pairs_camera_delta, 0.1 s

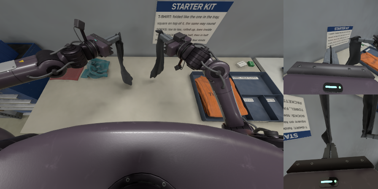R 104 -283 460, -53 -71 47, -85 48 -24, 2. L -124 -272 453, 59 -64 49, 80 53 -27, 3. Base. Head 0 63. Camera 714, 0 -45 -89

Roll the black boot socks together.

R: position x=-24 y=-18 z=+9 rotation rx=-0.1 ry=-3.8 rz=-7.6 grip=-2 | L: position x=-22 y=+3 z=-1 rotation rx=+0.2 ry=+0.7 rz=+1.3 grip=-2 | head pan=+0.1 tilt=+0.0
